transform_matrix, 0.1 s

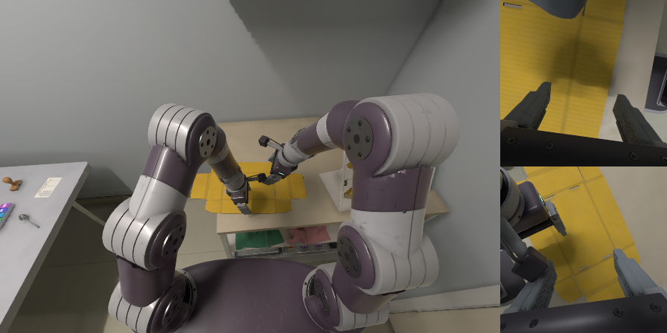R 442 -76 172, 29 33 -90, 94 -27 20, 80. L 393 8 46, 9 -24 -97, -100 0 -9, 88. Base. Camera 18 -2 733, 62 0 -78, -1 -100 0
right matrix: 0.180 0.941 0.287 0.442 0.905 -0.273 0.327 -0.076 0.386 0.201 -0.900 0.172; gripper: 0.080
left matrix: -0.025 -0.996 0.089 0.393 -0.971 0.003 -0.239 0.008 0.237 -0.093 -0.967 0.046; gripper: 0.088
base: 0.000 0.000 0.000

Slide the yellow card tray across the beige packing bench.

right matrix: 0.189 0.939 0.289 0.486 0.885 -0.290 0.364 -0.047 0.425 0.187 -0.886 0.161; gripper: 0.075
left matrix: -0.026 -0.998 0.052 0.391 -0.979 0.014 -0.205 0.006 0.204 -0.056 -0.977 0.031
